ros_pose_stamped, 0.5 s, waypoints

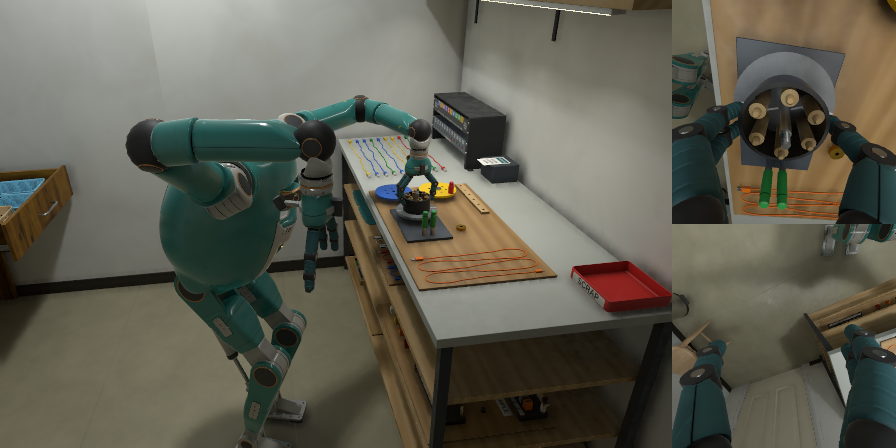R 367 -485 296, 0 0 -100, 0 100 0, 126, tips 0 -75 146, 12 74 147, -12 74 147. L 490 312 92, 1 0 -100, 90 43 1, 86, tips 0 53 145, 12 -50 146, -12 -51 146. Base. Camera 592 -1274 785, -21 87 -45, 97 22 -2
right_pose: {position: {x: 0.3673, y: -0.4850, z: 0.2959}, orientation: {x: 0.000, y: -1.000, z: 0.000, w: 0.000}}
right_gripper: {position: 0.1261}
right_thumb: {thumb_x: 0.0000, thumb_y: -0.0749, thumb_z: 0.1456}
right_index: {index_x: 0.0115, index_y: 0.0736, index_z: 0.1467}
right_middle: {middle_x: -0.0115, middle_y: 0.0736, middle_z: 0.1467}
left_pose: {position: {x: 0.4900, y: 0.3117, z: 0.0920}, orientation: {x: 0.533, y: 0.846, z: 0.001, w: 0.004}}
left_gripper: {position: 0.0863}
left_thumb: {thumb_x: 0.0000, thumb_y: 0.0528, thumb_z: 0.1453}
left_index: {index_x: 0.0115, index_y: -0.0505, index_z: 0.1463}
left_middle: {middle_x: -0.0115, middle_y: -0.0507, middle_z: 0.1460}
base: {forward: 0.0000, left: 0.0000, turn_left: 0.000}

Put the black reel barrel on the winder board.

right_pose: {position: {x: 0.3672, y: -0.4850, z: 0.2959}, orientation: {x: 0.000, y: -1.000, z: 0.000, w: 0.000}}
left_pose: {position: {x: 0.4900, y: 0.3117, z: 0.0922}, orientation: {x: 0.533, y: 0.846, z: 0.001, w: 0.004}}
left_gripper: {position: 0.0690}
left_thumb: {thumb_x: 0.0000, thumb_y: 0.0386, thumb_z: 0.1457}
left_index: {index_x: 0.0115, index_y: -0.0358, index_z: 0.1460}
left_middle: {middle_x: -0.0115, middle_y: -0.0351, middle_z: 0.1457}
base: {forward: 0.0000, left: 0.0002, turn_left: 0.000}
